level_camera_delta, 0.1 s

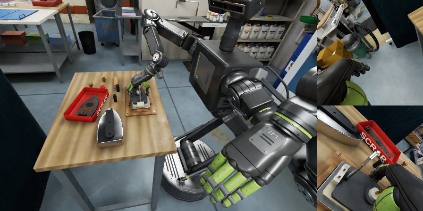R -74 511 679, -2 100 3, -98 -1 -19, 74, tips 14 3 124, 24 92 125, 7 91 125, -10 44 55, -22 42 51. L 164 308 154, -1 100 0, 89 1 45, 96, tips 15 12 123, 21 -106 124, 4 -106 125, -13 -107 122, -28 -104 102. Base. Camera 1406, 4 65 76, 100 -6 0

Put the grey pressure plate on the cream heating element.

R500501500500500500486t500509501i500495501m500495500r500500500l500500500 L500500500500500500500 B500500500
